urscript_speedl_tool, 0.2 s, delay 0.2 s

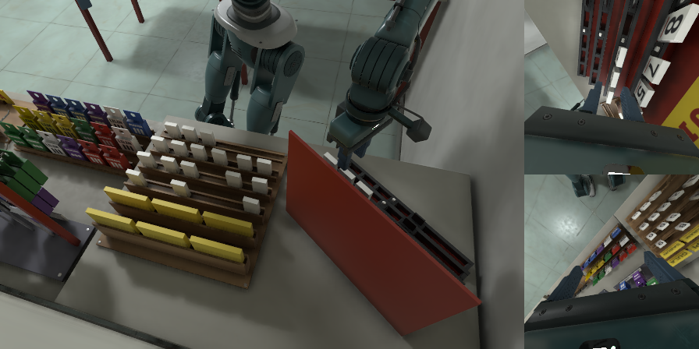R -390 320 655, 0 100 0, 65 0 -76, 110. L 147 500 362, 1 100 1, -78 1 -62, 34. Base. Camera 695, -4 84 55, 100 4 0

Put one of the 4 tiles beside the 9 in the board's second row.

speedl(in_tool([0.000, 0.000, 0.000, 0.00, 0.00, 0.00]), a=5) # right
rq_move(0) # right
speedl(in_tool([-0.219, 0.072, -0.036, -0.01, -0.01, -0.59]), a=5) # left
rq_move(176) # left
set_base([0.000, 0.000, 0.00])
